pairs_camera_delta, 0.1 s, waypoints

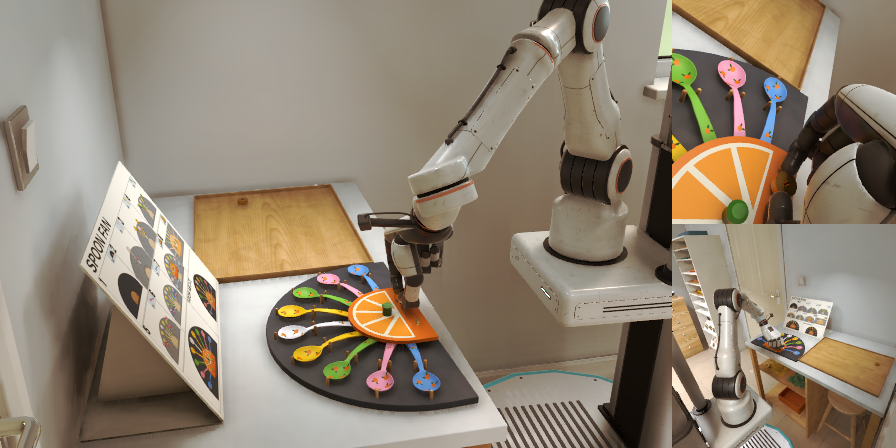R 117 132 1208, 1 92 39, -13 -39 91, 8, tips 24 44 154, 25 85 156, 9 62 91, -14 58 81, -30 58 74. Base. Camera 627, -2 -92 -39

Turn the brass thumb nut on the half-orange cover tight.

position x=+0 y=+2 z=-1 rotation rx=-0.2 ry=+1.1 rz=-0.3 grip=+1 thumb thumb_x=+0 thumb_y=-1 thumb_z=+0 index index_x=+0 index_y=+1 index_z=+0 middle middle_x=+0 middle_y=+0 middle_z=+1 ring ring_x=+1 ring_y=+0 ring_z=+1 little little_x=+0 little_y=-1 little_z=+1 | base forward=+0 left=+0 turn_left=+0.0
